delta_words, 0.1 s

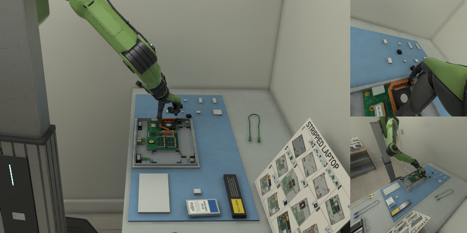R 4 925 1620, -1 100 1, 69 0 72, 56, tips 15 -2 125, 15 95 126, 6 44 74, -10 40 66. Base. Camera 978, 2 49 87, 100 -4 0

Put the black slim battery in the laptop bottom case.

R right 0 close 1t500501500i500500500m500500500r500500500 B500500525
